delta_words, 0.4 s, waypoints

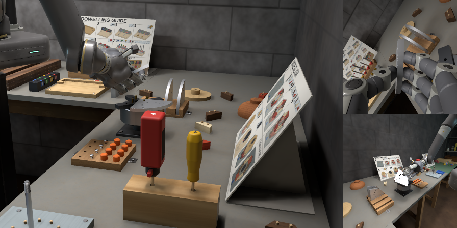R -119 297 1243, 37 36 86, 41 76 -50, 4, tips 0 -15 175, 30 12 178, 0 12 178, -30 13 178. Camera 478, 1 33 95, 100 -3 0

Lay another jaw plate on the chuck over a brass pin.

R left 29 down 10 near 69 tipaway 19 cw 16 tipleft 11 close 4t500523488i500488495m500486494r500488495
